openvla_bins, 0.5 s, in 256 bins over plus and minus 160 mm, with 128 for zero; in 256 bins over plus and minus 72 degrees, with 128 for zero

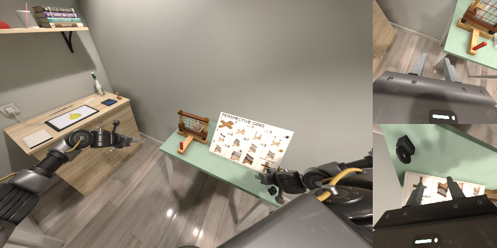R 421 286 680, 8 30 95, -99 10 5, 58. L -322 94 745, 27 13 95, 93 23 -29, 43. Base. Head -23 39. Camera 1521, 0 -78 -63

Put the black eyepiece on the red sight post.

167 164 103 108 113 125 134 128 128 128 128 128 128 100 128 128 128 128 128
